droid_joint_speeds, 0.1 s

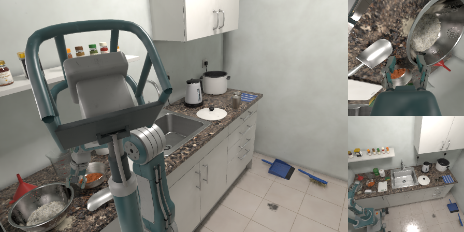R joints 1 -6 120 20 54 29, 411 51 1075, 23 28 -93, 60 72 36, 45. Base. Camera -383 385 1704, 55 -72 -42, -81 -58 -7

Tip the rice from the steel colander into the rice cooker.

[-0.04, 0.03, 0.04, 0.02, -0.12, 0.03, 0.36, 0.000, 0.000, 0.00]
